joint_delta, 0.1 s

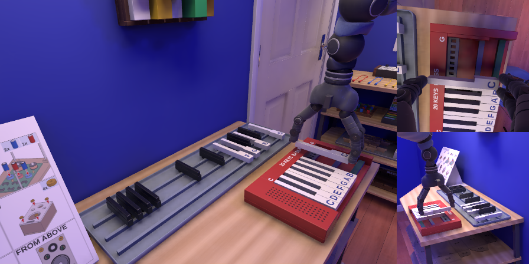R joints 122 50 -125 119 -72 12 -30, 667 -323 88, 1 0 -100, -100 -9 -1, 139, tips 0 -82 178, 15 80 179, -15 80 179. Torso joints 576. Base. Camera 442 356 438, 66 -61 -43, -69 -72 -3

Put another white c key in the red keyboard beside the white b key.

R500506502529501497523485t500509502i500493502m500494502 B500500500
